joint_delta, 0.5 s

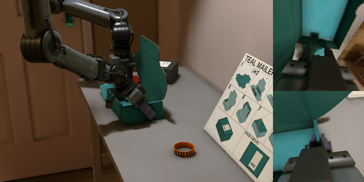R joints -3 12 -45 75 28 -37 21, 417 -124 32, 59 -5 -80, 4 -100 9, 20. L joints 18 16 -43 74 -64 -63 13, 384 104 76, 0 0 -100, -100 -3 0, 45. Torso joints 728. Base. Camera -63 -1580 706, 27 90 -36, 95 -30 -4

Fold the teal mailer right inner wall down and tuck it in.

R501499500491499507503499 L498504487493523507489501 B500500500
